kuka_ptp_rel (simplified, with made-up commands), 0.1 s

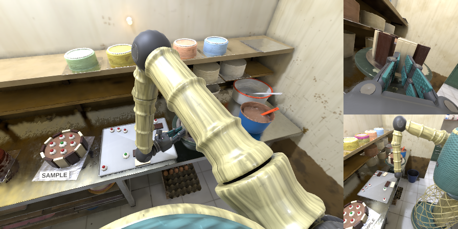R joints 110 -11 15 113 88 101 3, 621 -247 1003, 30 -95 0, -95 -30 0, 16. Torso joints 788. Base. Camera 129 -27 1641, 69 -24 -69, -32 -95 0

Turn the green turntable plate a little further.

PTP_REL {A1 0.05, A2 0.12, A3 -0.15, A4 0.09, A5 -0.15, A6 -0.10, A7 0.02}
